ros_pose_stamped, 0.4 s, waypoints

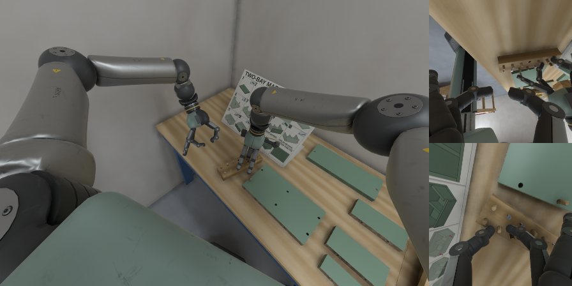R 576 68 49, 0 -1 -100, -100 -1 0, 19, tips 0 -19 145, 23 103 129, 0 17 147, -23 103 129. L 487 236 127, -31 -57 -76, 72 -66 21, 24, tips 0 22 129, 23 -102 129, 0 -20 131, -23 -103 129. Base. Camera 125 35 637, 57 27 -77, 43 -90 0
right_pose: {position: {x: 0.5758, y: 0.0682, z: 0.0491}, orientation: {x: 0.711, y: -0.703, z: 0.002, w: 0.002}}
right_gripper: {position: 0.0190}
right_thumb: {thumb_x: 0.0000, thumb_y: -0.0193, thumb_z: 0.1451}
right_index: {index_x: 0.0230, index_y: 0.1025, index_z: 0.1290}
right_middle: {middle_x: 0.0000, middle_y: 0.0174, middle_z: 0.1469}
right_ring: {ring_x: -0.0230, ring_y: 0.1025, ring_z: 0.1290}
left_pose: {position: {x: 0.4875, y: 0.2358, z: 0.1267}, orientation: {x: 0.873, y: 0.345, z: -0.263, w: 0.222}}
left_gripper: {position: 0.0238}
left_thumb: {thumb_x: 0.0000, thumb_y: 0.0218, thumb_z: 0.1289}
left_index: {index_x: 0.0230, index_y: -0.1023, index_z: 0.1290}
left_middle: {middle_x: 0.0000, middle_y: -0.0197, middle_z: 0.1305}
left_ring: {ring_x: -0.0230, ring_y: -0.1028, ring_z: 0.1288}
base: {forward: 0.0000, left: 0.0000, turn_left: 0.000}

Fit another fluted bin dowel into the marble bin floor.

right_pose: {position: {x: 0.5754, y: 0.0684, z: 0.0491}, orientation: {x: 0.710, y: -0.704, z: 0.002, w: 0.003}}
right_gripper: {position: 0.0042}
right_thumb: {thumb_x: 0.0000, thumb_y: -0.0113, thumb_z: 0.1451}
right_index: {index_x: 0.0230, index_y: 0.1026, index_z: 0.1289}
right_middle: {middle_x: 0.0000, middle_y: 0.0087, middle_z: 0.1469}
right_ring: {ring_x: -0.0230, ring_y: 0.1026, ring_z: 0.1289}
left_pose: {position: {x: 0.4875, y: 0.2359, z: 0.1267}, orientation: {x: 0.874, y: 0.345, z: -0.263, w: 0.221}}
left_thumb: {thumb_x: 0.0000, thumb_y: 0.0221, thumb_z: 0.1290}
left_index: {index_x: 0.0230, index_y: -0.1024, index_z: 0.1290}
left_middle: {middle_x: 0.0000, middle_y: -0.0195, middle_z: 0.1305}
left_ring: {ring_x: -0.0230, ring_y: -0.1035, ring_z: 0.1280}
base: {forward: 0.0000, left: 0.0000, turn_left: 0.001}
